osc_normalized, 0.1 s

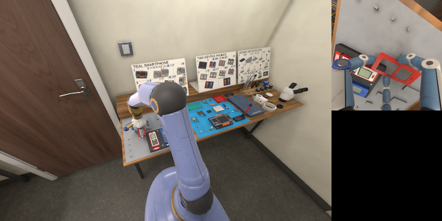R 474 137 36, -7 1 -100, 100 0 -7, 55, tips 0 -35 140, 30 18 138, -31 17 138. Base. Camera 18 124 648, 69 -23 -69, -32 -95 0

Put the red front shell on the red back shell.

[0.000, 0.001, 0.014, -0.011, -0.033, 0.000, 0.43, 0.000, 0.000, 0.000, 0.000, 0.000, 0.000, 0.000, 0.000, 0.000, 0.000, 0.000, 0.000]
